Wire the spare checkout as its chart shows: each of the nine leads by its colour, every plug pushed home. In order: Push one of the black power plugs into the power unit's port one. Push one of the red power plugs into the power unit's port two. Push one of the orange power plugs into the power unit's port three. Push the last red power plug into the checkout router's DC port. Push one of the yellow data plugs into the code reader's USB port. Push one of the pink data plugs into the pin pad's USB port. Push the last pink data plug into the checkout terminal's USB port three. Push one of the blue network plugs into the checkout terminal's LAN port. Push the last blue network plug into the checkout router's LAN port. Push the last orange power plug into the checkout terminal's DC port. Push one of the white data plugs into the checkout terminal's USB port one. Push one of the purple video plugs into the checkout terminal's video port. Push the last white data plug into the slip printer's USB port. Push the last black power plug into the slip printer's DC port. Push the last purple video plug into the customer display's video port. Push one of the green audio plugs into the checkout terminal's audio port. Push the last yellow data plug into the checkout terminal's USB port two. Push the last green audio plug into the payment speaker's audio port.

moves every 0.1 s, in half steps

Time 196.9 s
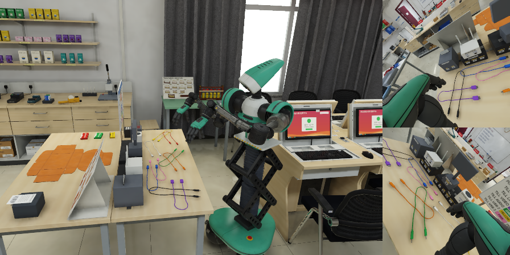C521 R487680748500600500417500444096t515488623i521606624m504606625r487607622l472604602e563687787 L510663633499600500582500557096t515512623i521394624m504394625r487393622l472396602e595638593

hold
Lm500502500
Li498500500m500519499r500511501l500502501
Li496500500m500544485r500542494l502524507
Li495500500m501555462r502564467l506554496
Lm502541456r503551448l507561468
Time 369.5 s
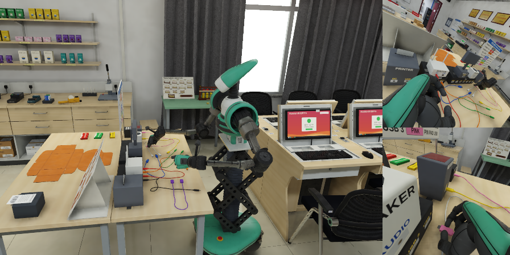C521 R421732746457590493483500599003t520533607i518557609m506546560r490544554l478543549e526697754 L491683605498541591600500503011t517472606i518434608m507456574r490460566l479461559e599671578

R492498497502498504500m500499501r500500501l500499501
R482498495506494508500
R475498494507494510500e489494505
R478500495507494510500
R486500498503496507500
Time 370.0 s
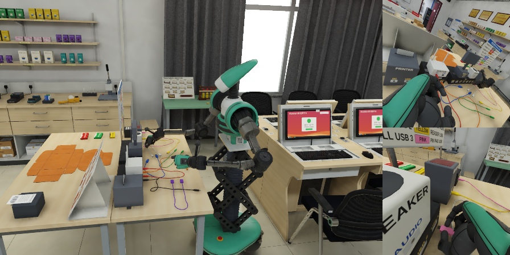C521 R416732745451587495479494598003t519533607i519557609m507545561r490544555l477542550e524696755 L491683605498541591600500503011t517472606i518434608m507456574r490460566l479461559e599671578

R495500498502498504500
hold
hold
R501500502500502500500
R499500503500504500500
R498500501500504500500
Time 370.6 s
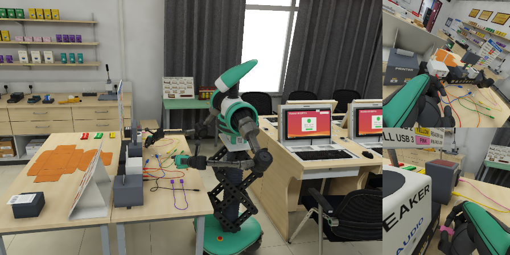C521 R416732745450587496480493598003t519533607i519557609m507545561r490544555l477542550e524695754 L491683605498541591600500503011t517472606i518434608m507456574r490460566l479461559e599671578

R498498501500504500500t502514492m500500501r500499500
hold
hold
hold
R495500498
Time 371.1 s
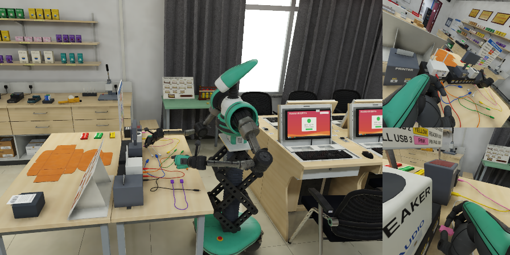C521 R415732745450587497482493598003t520533607i519557609m506545562r490543556l477542550e523695754 L491683605498541591600500503011t517472606i518434608m507456574r490460566l479461559e599671578

R490500498
R489498496500506500500
R489498496500510500500t501515492i503484489e479486493
R485496496500516500500t502518489i504482486e469478495
R484498499500518500500t502521487i504480484e464474495
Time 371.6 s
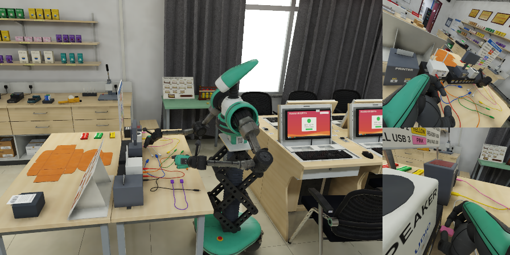C521 R414732745451587499487493599003t519533607i518557609m506545562r490543556l477542550e519693752 L491683605498541591600500503011t517472606i518434608m507456574r490460566l479461559e599671578

R481498498501516502500t503524484i505478482e466476490
R479498499501514502500t504527482i506476480e472476487
R478498500498510501500t506529479i507474477
R479498499
R482498500500502500500
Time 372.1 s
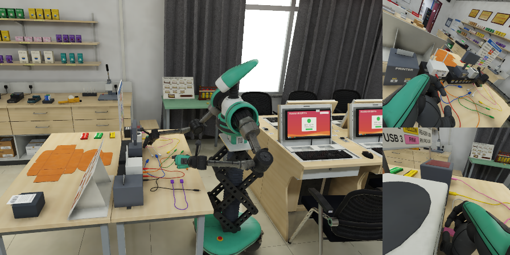C521 R412731744451587505499494600003t515533607i518558609m506545562r490543556l477542550e514688750 L492683605498541591600500503011t517472606i518434608m507456574r490460566l479461559e599671578

Rt507528479i507473478
hold
hold
R487498500504498498500
R487496500507494497500
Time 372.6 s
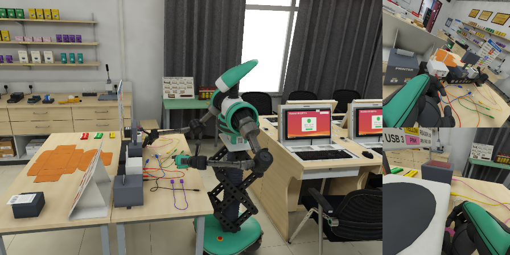C521 R411731744451587506499493600003t515534607i518558609m506545562r490543556l477542550e513688749 L491683605498541591600500503011t517472606i518434608m507456574r490460566l479461559e599671578

R485496501
R485496501
R487498500t508527480i507472476
hold
hold
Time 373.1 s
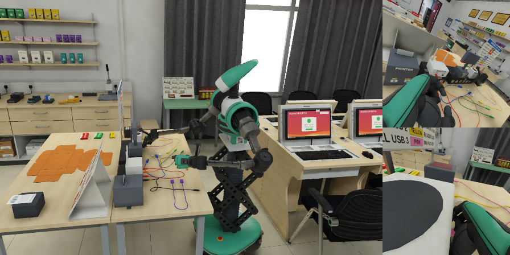C521 R411731744453588507497490599002t514535607i518558610m506545562r490543556l477542550e512687749 L491683605498541591600500503011t517472606i518434608m507456574r490460566l479461559e599671578

R489498496496506500500
R490498494491512500500
R488498494494510501500
R487496495
R487496495
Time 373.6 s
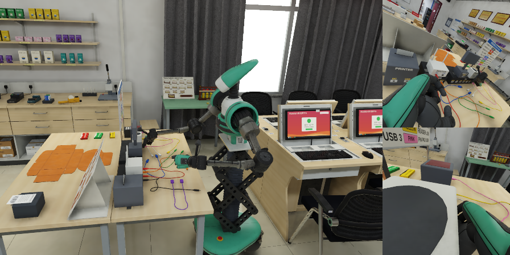C521 R411731744453588507503493600002t514535606i518559610m506545562r490543556l477542550e511686747 L491683605498541591600500503011t517472606i518434608m507456574r490460566l479461559e599671578

hold
hold
R490498498498494501500t504515492i503483490
R496500500498490501500t501500500i500499500
R498502501498490501500t500499500i500501500
R503502501500490500500t499498500i499502500
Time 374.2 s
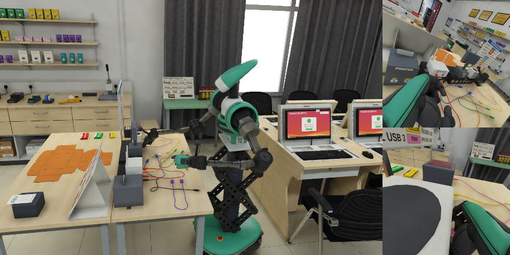C521 R411731744453588504498494600003t514534606i518559609m506545562r490543556l477542550e513688749 L491683605498541591600500503011t517472606i518434608m507456574r490460566l479461559e599671578

Rt500497500i500503500
R503502501500496500500t500497500i500503500
R506502504499494503500t501496500i499505499m500499504r500499504l501498503
R514504506498490505500t502497500i499504499m500498507l501499503
R519506506496488506500t503499500i500502499m500498508r500498507l501498505
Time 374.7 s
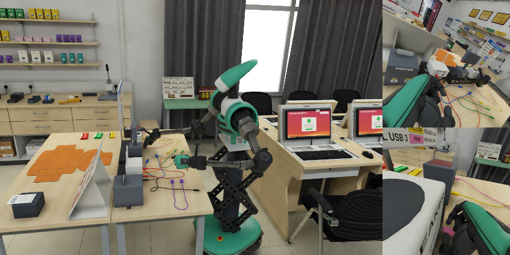C521 R413732744451587500491495599010t515529606i517565609m506543568r490542559l478541553e516690753 L491683605498541591600500503011t517472606i518434608m507456574r490460566l479461559e599671578

R518504505496488506500i500500499m500500506
R510502502497492504500t502500500m500501505r500500503l501498503
Rr500500502l501499503
Rr500500502
Rr500500502
R501500502499500503500r500500502l500500501
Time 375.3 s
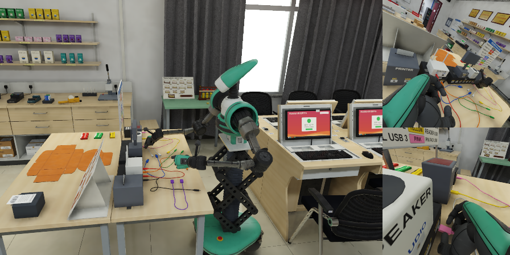C521 R415732745449586496487496599010t517530606i518564608m507544574r490541565l479538558e520693757 L491683605498541591600500503011t517472606i518434608m507456574r490460566l479461559e599671578

R501504502498496510500
R501508502496492520500r500499501l500501501
R501510502497488526500
R501508502497488526500
R503504501496492515500
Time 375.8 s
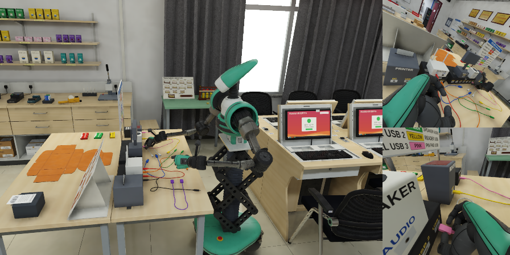C521 R414733745436576491480495598010t517530606i518564608m507544574r490540566l479539559e527696761 L491683605498541591600500503011t517472606i518434608m507456574r490460566l479461559e599671578

hold
hold
hold
R498500501t500503500i500497500
Rt500505500i501495500
R497498499i501495500
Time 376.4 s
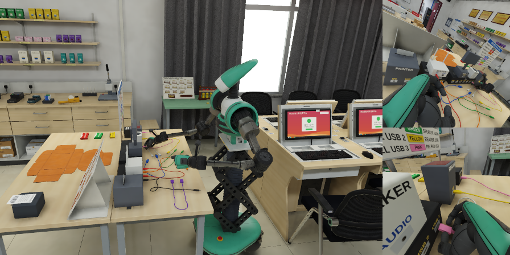C521 R414734745434575489479496598006t517532606i518562608m507544574r490540566l479539559e528696762 L491683605498541591600500503011t517472606i518434608m507456574r490460566l479461559e599671578

Ri501495500
R500498500t500497500i500499500
Rt502508495i502490494m500500499r500500498l500500499
Rt503519488i504481487m500500497r500500497l500500497
Rt504527482i506477481r500500497
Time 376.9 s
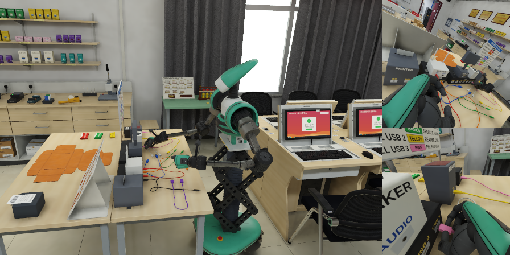C521 R414733745434575489479496598003t518533606i519558608m507544573r490540565l479539559e527696762 L491683605498541591600500503011t517472606i518434608m507456574r490460566l479461559e599671578

R502496499503504492500m500500497r500500497l501501497
R502494499506506484500t504527481i506474480m500500497r500500497l501501498
R501494502507508477500m500500497r500500497l501501498
R501492502507508474500m500500497r500500497l500500498e467484483
R500492500506508475500
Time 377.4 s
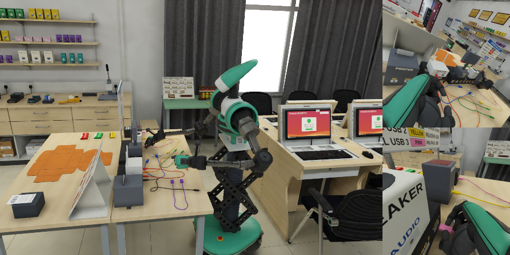C521 R415733745446584495483495598002t518535606i518559609m507544568r490540560l479541554e523694759 L491683605498541591600500503011t517472606i518434608m507456574r490460566l479461559e599671578

R500494500505506478500m500500497r500501497l500500498
R502496499502504486500
hold
Ri506473478m500501498r500501498l500501498
hold
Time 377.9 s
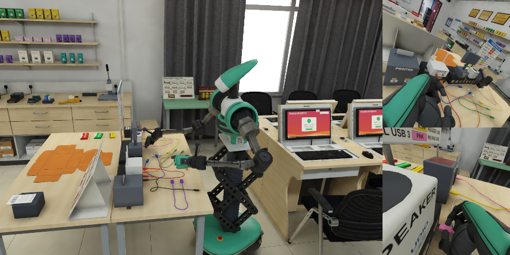C521 R415732745455589498486495599002t518535606i518559609m507545564r490541557l478541551e519692756 L491683605498541591600500503011t517472606i518434608m507456574r490460566l479461559e599671578

hold
R505500502m500500499r499502499
R510500502
R518500505
R522500505
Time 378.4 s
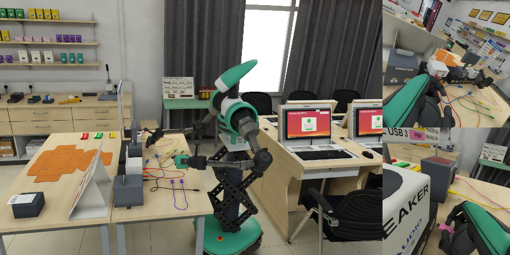C521 R417732745455589498486495599002t518535606i519559609m507545563r490543556l478542551e520693757 L491683605498541591600500503011t517472606i518434608m507456574r490460566l479461559e599671578

R520500504
R512500503
R505498502
hold
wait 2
R494500496
